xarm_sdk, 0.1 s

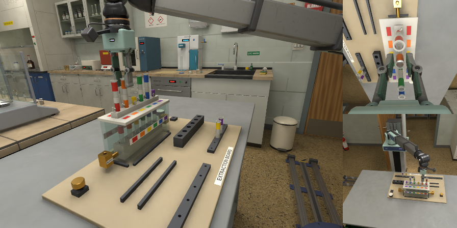R 823 478 1114, 1 0 -100, 100 1 1, 26. Base. Camera 457 888 1193, 44 -84 -32, -89 -45 -3
arm.set_servo_cartesian([823.1, 477.6, 1114.2, 179.2, 0.2, 90.3])
arm.set_gripper_position(228)
base.move(0.0, 0.0, 0.0)

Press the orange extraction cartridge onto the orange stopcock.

arm.set_servo_cartesian([822.9, 477.3, 1116.2, 179.2, 0.0, 90.3])
arm.set_gripper_position(236)
base.move(0.0, -0.2, 0.0)
